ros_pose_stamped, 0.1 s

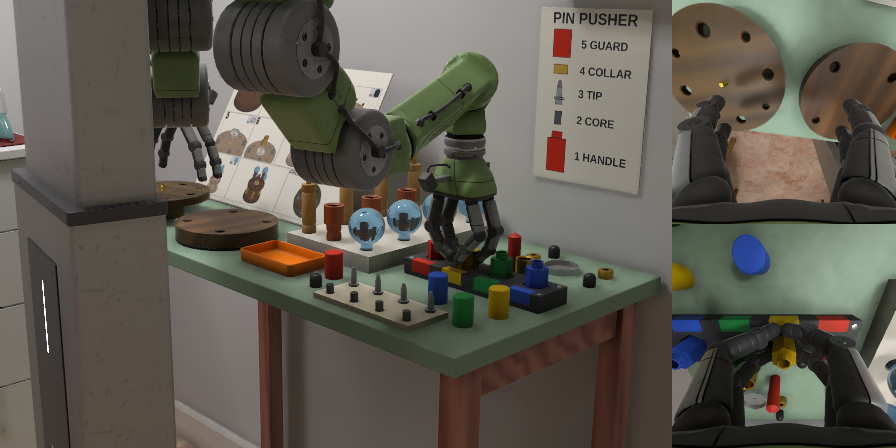R 424 -46 47, 0 0 -100, -23 97 0, 0, tips 18 -11 141, 18 5 140, -18 19 146, -18 -20 146. L 196 494 109, 0 0 -100, 34 -94 0, 126, tips 18 74 147, 18 -74 147, -18 -74 147, -18 74 147. Base. Camera -422 -1125 448, 49 84 -25, 86 -50 0
right_pose: {position: {x: 0.4245, y: -0.0459, z: 0.0468}, orientation: {x: -0.117, y: 0.993, z: -0.001, w: 0.001}}
right_gripper: {position: 0.0000}
right_thumb: {thumb_x: 0.0184, thumb_y: -0.0105, thumb_z: 0.1414}
right_index: {index_x: 0.0184, index_y: 0.0049, index_z: 0.1395}
right_middle: {middle_x: -0.0184, middle_y: 0.0191, middle_z: 0.1457}
right_ring: {ring_x: -0.0184, ring_y: -0.0196, ring_z: 0.1457}
left_pose: {position: {x: 0.1959, y: 0.4942, z: 0.1092}, orientation: {x: -0.985, y: -0.174, z: 0.000, w: 0.001}}
left_gripper: {position: 0.1261}
left_thumb: {thumb_x: 0.0184, thumb_y: 0.0740, thumb_z: 0.1466}
left_index: {index_x: 0.0184, index_y: -0.0741, index_z: 0.1465}
left_middle: {middle_x: -0.0184, middle_y: -0.0741, middle_z: 0.1465}
left_ring: {ring_x: -0.0184, ring_y: 0.0741, ring_z: 0.1465}
base: {forward: 0.0000, left: 0.0000, turn_left: 0.000}

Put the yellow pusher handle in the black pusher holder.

right_pose: {position: {x: 0.4247, y: -0.0454, z: 0.0472}, orientation: {x: -0.117, y: 0.993, z: -0.001, w: 0.001}}
right_gripper: {position: 0.0435}
right_thumb: {thumb_x: 0.0184, thumb_y: -0.0300, thumb_z: 0.1462}
right_index: {index_x: 0.0184, index_y: 0.0296, index_z: 0.1470}
right_middle: {middle_x: -0.0184, middle_y: 0.0282, middle_z: 0.1467}
right_ring: {ring_x: -0.0184, ring_y: -0.0278, ring_z: 0.1467}
left_pose: {position: {x: 0.1958, y: 0.4941, z: 0.1093}, orientation: {x: -0.985, y: -0.174, z: 0.000, w: 0.001}}
base: {forward: 0.0000, left: 0.0001, turn_left: 0.000}
